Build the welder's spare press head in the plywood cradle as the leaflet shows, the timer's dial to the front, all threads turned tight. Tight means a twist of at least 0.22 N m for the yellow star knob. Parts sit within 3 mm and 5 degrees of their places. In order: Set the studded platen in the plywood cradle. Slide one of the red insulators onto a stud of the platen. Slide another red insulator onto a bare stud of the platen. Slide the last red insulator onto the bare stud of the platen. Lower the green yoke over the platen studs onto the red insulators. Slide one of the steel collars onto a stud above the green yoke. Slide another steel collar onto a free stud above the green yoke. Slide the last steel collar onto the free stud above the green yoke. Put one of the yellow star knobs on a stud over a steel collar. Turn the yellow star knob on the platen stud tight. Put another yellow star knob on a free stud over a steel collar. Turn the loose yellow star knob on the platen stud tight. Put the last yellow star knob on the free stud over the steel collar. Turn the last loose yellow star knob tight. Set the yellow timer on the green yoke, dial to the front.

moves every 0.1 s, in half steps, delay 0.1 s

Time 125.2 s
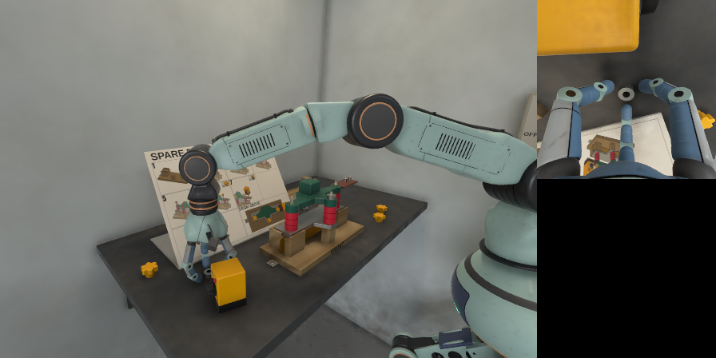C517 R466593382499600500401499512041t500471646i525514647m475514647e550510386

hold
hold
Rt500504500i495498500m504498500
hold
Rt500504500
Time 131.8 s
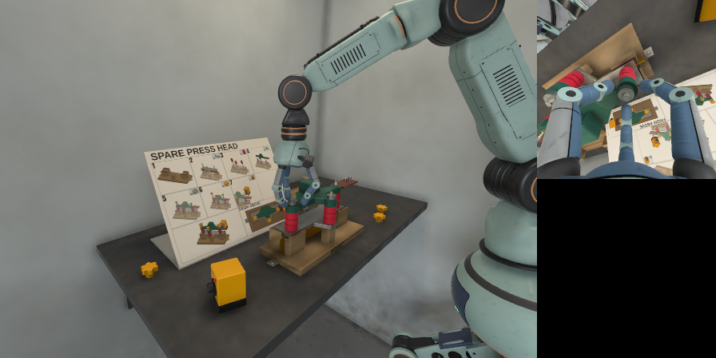C517 R514558405500600500403500525042t500471646i525515646m475514646e593458397

R498472501
R499454514500502500500
R499446534500506500500
R499448558500510500500
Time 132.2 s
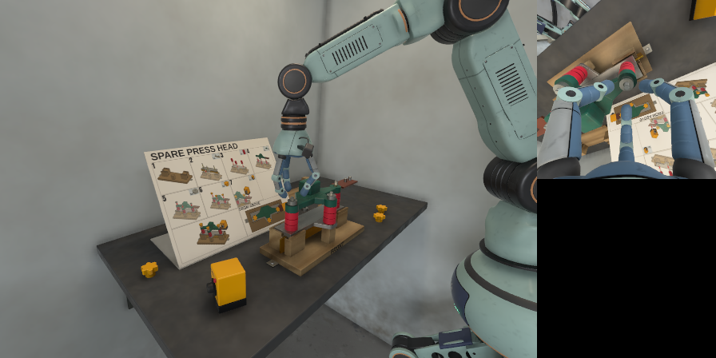C517 R514549408500600500404500526042t500471646i525514646m475514646e596457397

R498454582500514500500
R499470594502516499500
R504486600502520499500
R513506598500524500500
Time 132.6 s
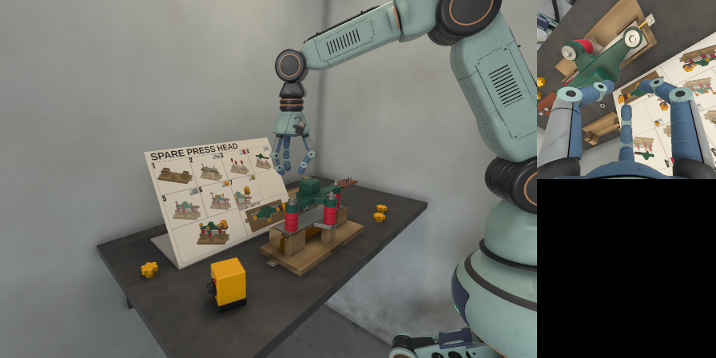C517 R514542428500600500408500538042t500471646i525514646m475514646e595458402

R522526596500526500500
R525540588502526499500
R527552584502528499500
R529558580503528500500
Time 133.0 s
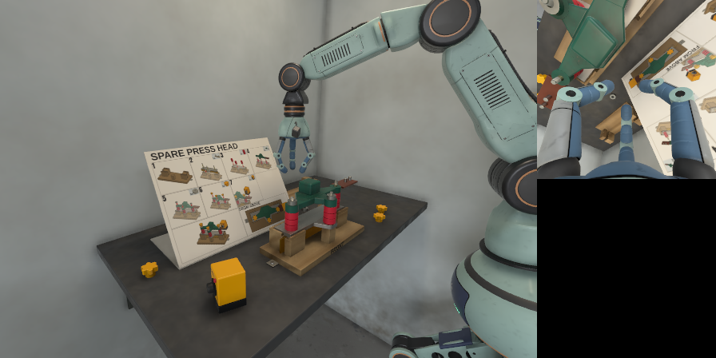C517 R520550448501600499417501556042t500471646i525514646m475514646e593461410

R532564574503528500500
R534566573503528500500
R531566570500528500500
R531566570500526500500
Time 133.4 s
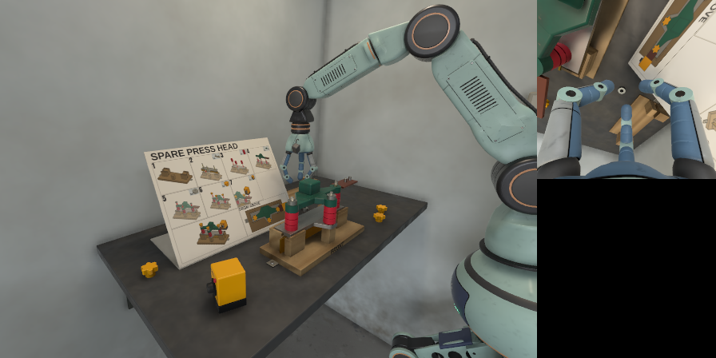C517 R527565464500600499431501572042t500471646i525514646m475514646e590466418

R531566570503526500500
R527564558503522500500
R521562542500518500500
R513554525500510500500
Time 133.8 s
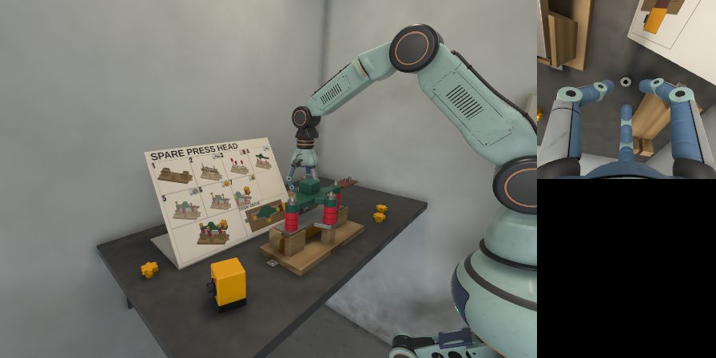C517 R532579477500600500444501583042t500471646i525514646m475514646e588472426

R506540511
R501524502
R499512498
hold
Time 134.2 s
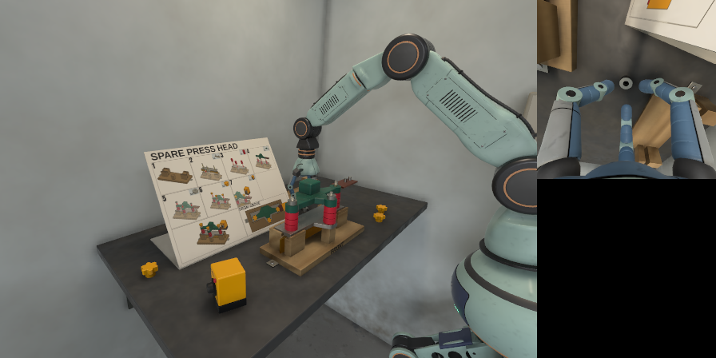C517 R533585478500600500445500584042t500471646i525514646m475514646e586475428

hold
hold
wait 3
R503514500500502500500
R504528502
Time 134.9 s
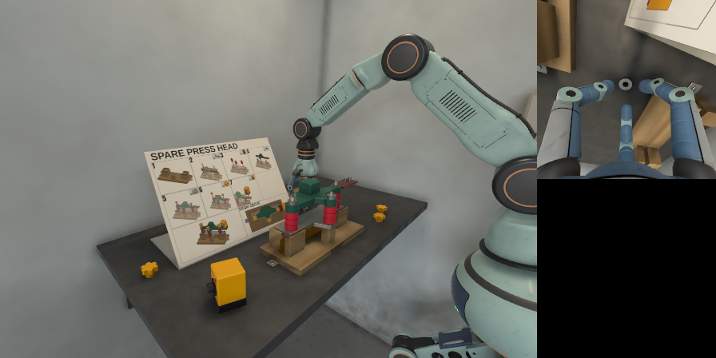C517 R533586478500600500446500584042t500471646i525514646m475514646e586475428

R504532502
R503530500
R501526502
R500520500
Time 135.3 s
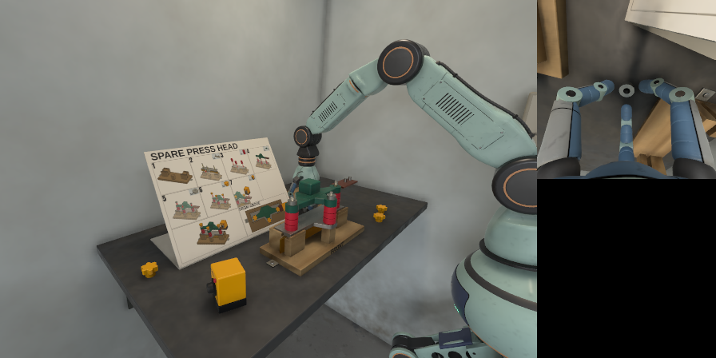C517 R534592479500600500446500584042t500471646i525514646m475514646e584478430

R500512500
hold
Ri499500501
hold
Rt500504501i497498501m504498501
Rt500504500i496498500
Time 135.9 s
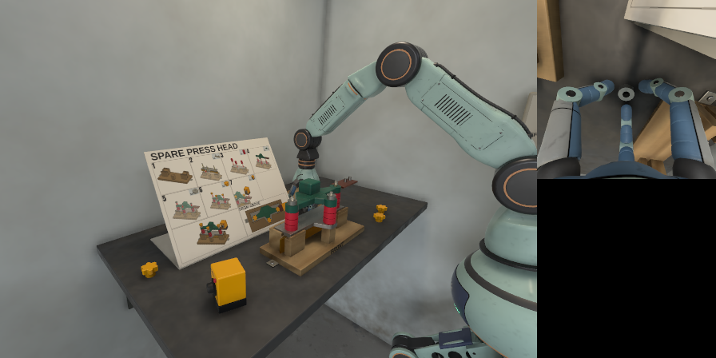C517 R534594479500600500446500584041t500471646i525514646m475514646e584478430

Rt500505500i496498500m504498500
Rt500505500i495498500m505497500
Rt500505500i496498500m505497500
Rt500505500i496498500m505497500
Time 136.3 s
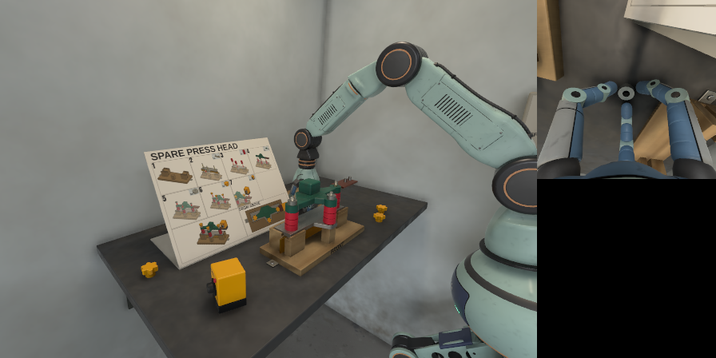C517 R534593479500600500446500584031t500478647i520512647m479512647e584478430

Rt500505500i496497500m505497500
Rt500505500i496497500m505497500
Rt500505500i496497500m505497500
Rt500500499i500499500m505497500
